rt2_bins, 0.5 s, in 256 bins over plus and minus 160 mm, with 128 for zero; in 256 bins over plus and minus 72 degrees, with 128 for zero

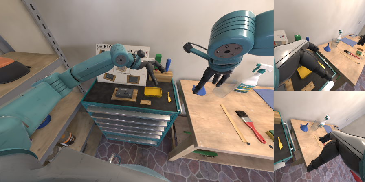R 439 -178 283, 0 0 -100, 64 -77 0, 96, tips 15 -12 123, 21 106 124, 4 106 125. L 502 8 250, -15 -72 -68, -98 21 -1, 96, tips 15 12 123, 21 -106 124, 4 -106 125. Base. Camera 106 20 543, 66 18 -73, 26 -97 0

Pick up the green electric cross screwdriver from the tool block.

0 128 128 128 128 128 128 0 128 128 128 128 128 128 128 128 128 128 128 128 128 128 128 0 128 128 128 128 128 128 128 128 128 159 130 153
